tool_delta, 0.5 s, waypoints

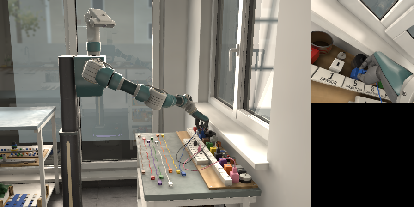R 293 562 1897, 4 100 -1, 100 -4 -5, 3, tips 13 33 125, 17 59 125, 7 45 63, -10 43 56, -22 42 51. Base. Camera 1434, 0 20 98, 100 -1 0

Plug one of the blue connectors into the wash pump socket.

R498500502500500500509t502494500i497509500m499499512r500498507l501498507 B500500500
